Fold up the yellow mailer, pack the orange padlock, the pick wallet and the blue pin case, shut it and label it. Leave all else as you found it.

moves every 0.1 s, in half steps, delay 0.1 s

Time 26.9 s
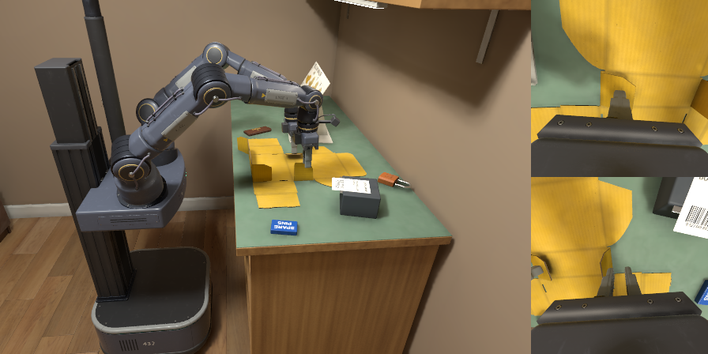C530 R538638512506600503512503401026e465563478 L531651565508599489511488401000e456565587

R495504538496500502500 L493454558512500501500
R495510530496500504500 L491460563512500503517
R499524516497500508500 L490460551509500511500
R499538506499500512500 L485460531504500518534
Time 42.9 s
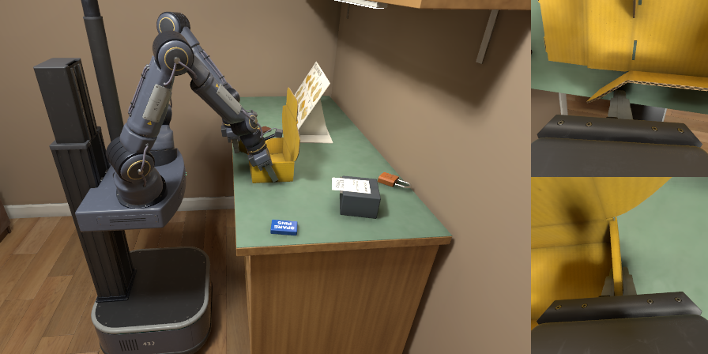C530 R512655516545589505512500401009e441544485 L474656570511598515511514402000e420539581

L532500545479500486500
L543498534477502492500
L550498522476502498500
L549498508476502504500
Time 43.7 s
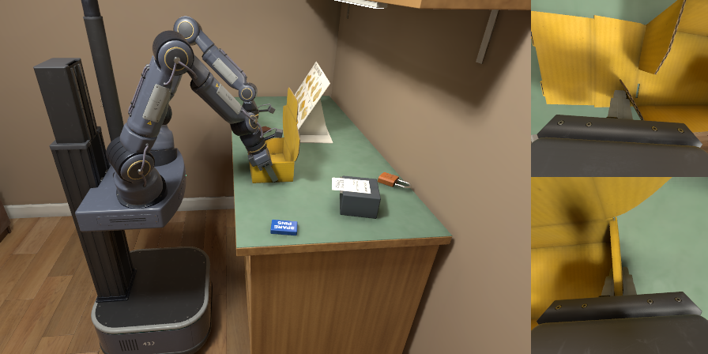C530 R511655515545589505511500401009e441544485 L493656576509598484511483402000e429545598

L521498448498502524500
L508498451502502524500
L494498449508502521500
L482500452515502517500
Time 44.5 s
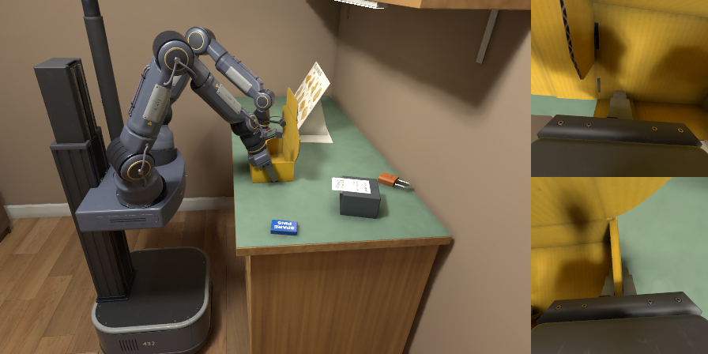C530 R511655516545589505512500401009e441544485 L490656558482598494513497401000e442552584

hold
L500498504
L517496517492500495500
L535496533483498489500
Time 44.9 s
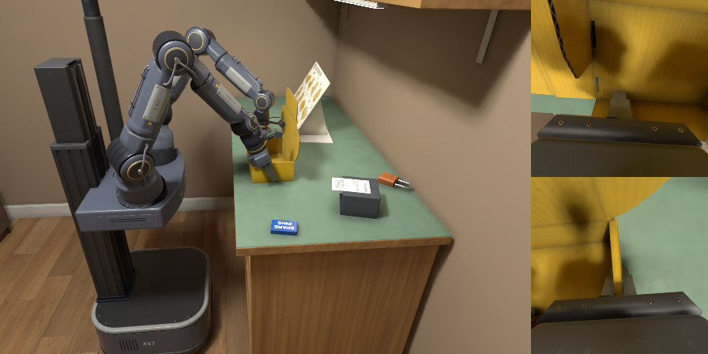C530 R511655516545589506512500401009e441544485 L490656558481598495512497401000e442552582

L534494551479498482500
L517492556484498477500
L499490558490498473500
L487490561498498474500
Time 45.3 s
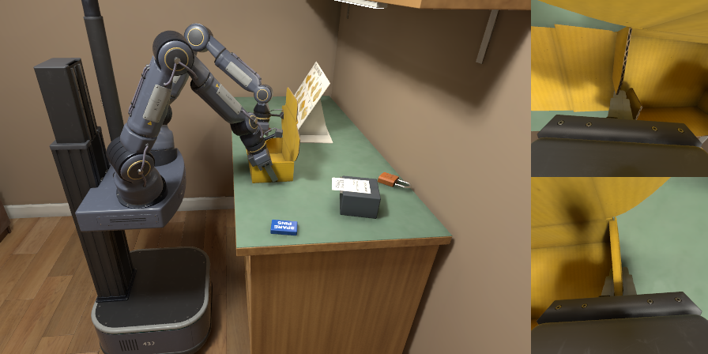C530 R511655516545589506512500401009e441544485 L496654568496598482512483402000e439550593

L493492584505498484500
L503496605510500497500
L508498617512500503500
L508496617514500505500
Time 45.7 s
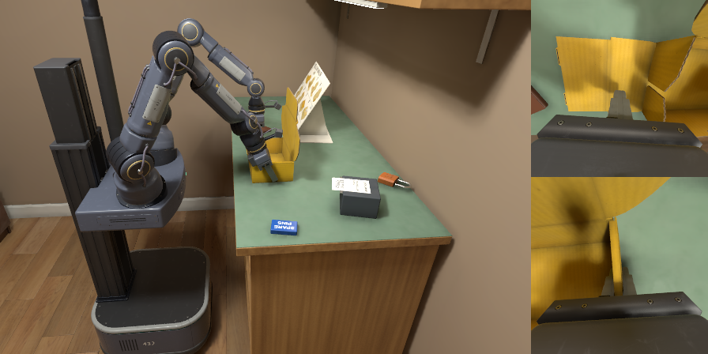C530 R511655516545589506512500401009e441544485 L496653588505599486511486402000e431547601

L509496611514500505500
L508500597514500505500
L506514575514500503500
L502526548512500503500
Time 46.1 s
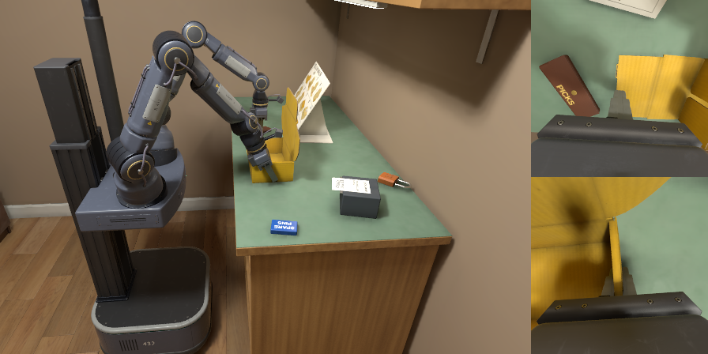C530 R511655516545589505512500401009e441544485 L497653610501600496512495401000e432549606

L500520522508500503500
hold
hold
hold
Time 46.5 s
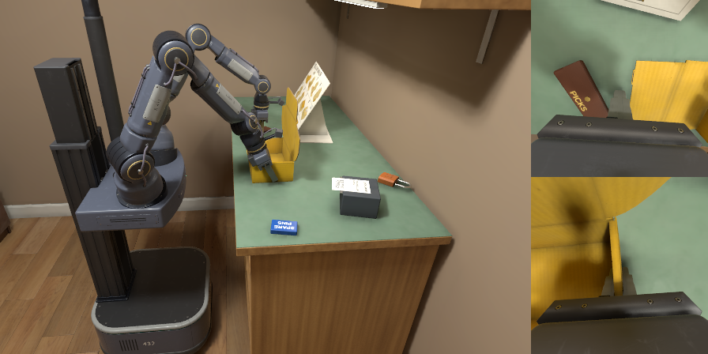C530 R511655516545589505512500401009e441544485 L498657615499600500512500401000e436551606

L497502492
L497506484500498498500
L498506480
L500502482
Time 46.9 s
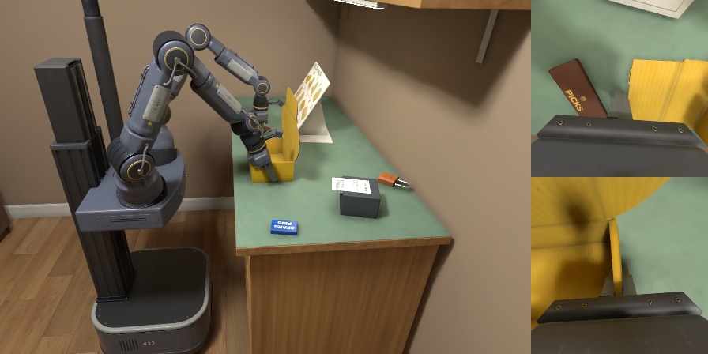C530 R511655516545589505512500401009e441544485 L497658613500600500513500401000e436551605

L501496488
L501490494
L499484494
L499478492
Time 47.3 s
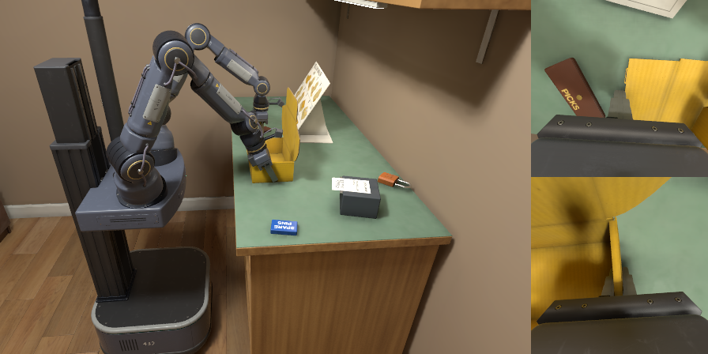C530 R511655516545589505512500401009e441544485 L497656612500600501513501401000e435551604

L499466486
L502456480
L502454472
L503456466
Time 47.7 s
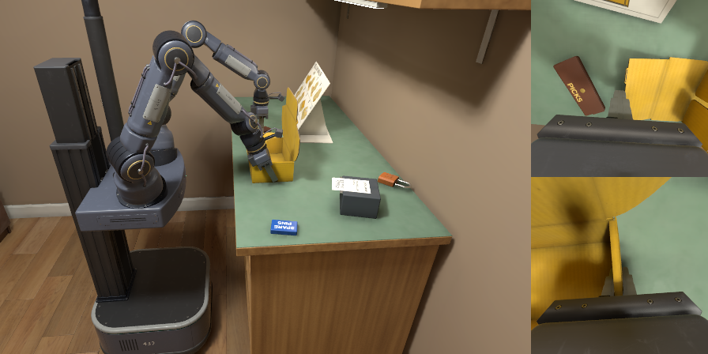C530 R511655516545589505511500401009e441544485 L498650610500600501513501401000e432549604

L503462464
L503472470
L498492500
L493512530
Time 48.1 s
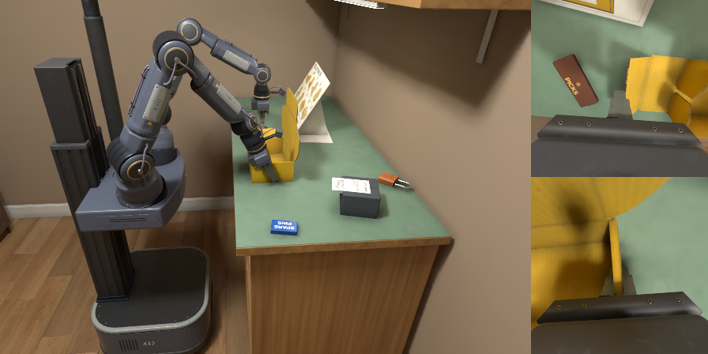C530 R511655516545589505511500401009e441544485 L498643605500600501513501401000e430547602

L492538544
L495556538
L496560520
L498550502
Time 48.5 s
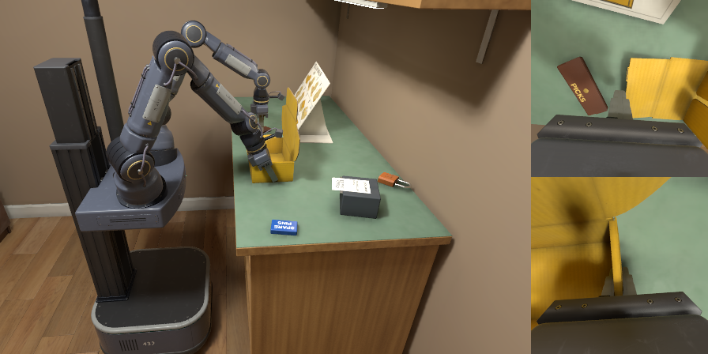C530 R511655516545589505511500401009e441544485 L497652613500600500513500401000e432549604

L499522488
L500496482
L502470478
L502452472
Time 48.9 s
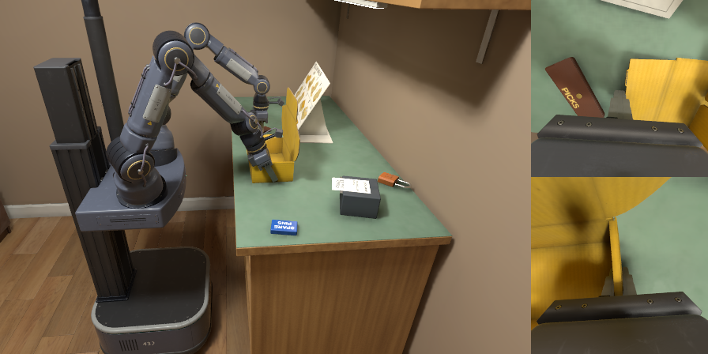C530 R511655516545589505512500401009e441544485 L497655611500600500513500401000e435550604

L504446458
L504454450500500500511
L504476452
L504496458498500500522
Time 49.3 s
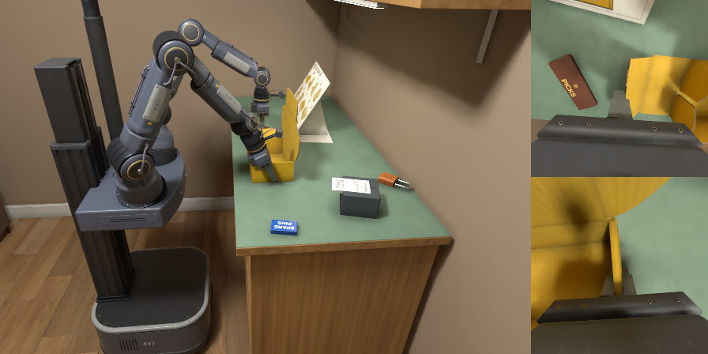C530 R511655516545589505511500401009e441544485 L498645604500600501513501401000e431547602

L504496458
L506478458500500500514
L506458454
L504448450500500500512
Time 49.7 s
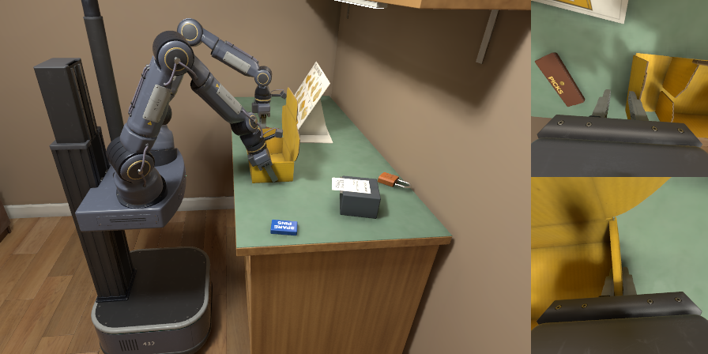C530 R511655516545589505511500401009e441544485 L500643595500600500513500401032e431547599

L505452442
L507462436500500500511
L508478428
L508492426e513500465
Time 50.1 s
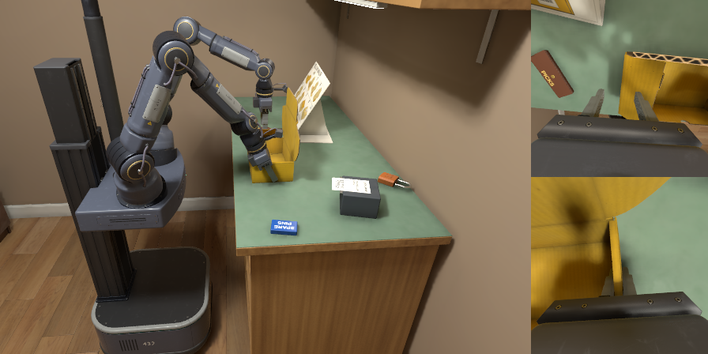C530 R511655516545589505511500401009e441544485 L501633583500600501513501401055e430545595

L508508424e517504461
L508520432498500496500
L512536449501500486500
L515544469502500474500
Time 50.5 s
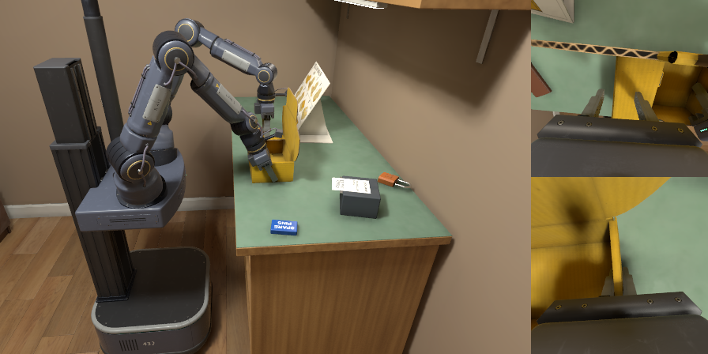C530 R511655516545589505511500401009e441544485 L503636568502600500513500401055e433546587

L509540485502500474500
L500530496502500480500
L498518500501500488500
hold
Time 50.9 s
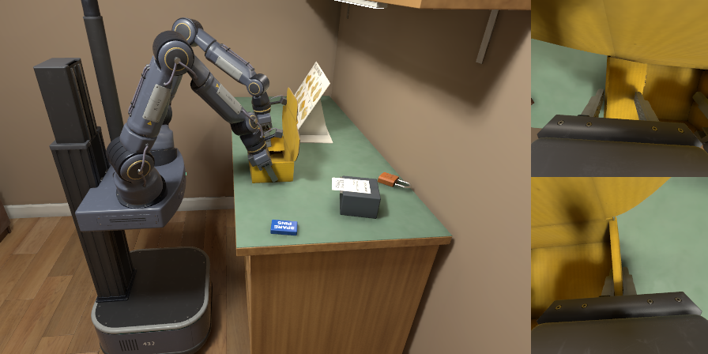C530 R511655516545589505511500401009e441544485 L505644565518598502513500401055e431545585

hold
hold
L500510502503500494500
L500520502503500486489
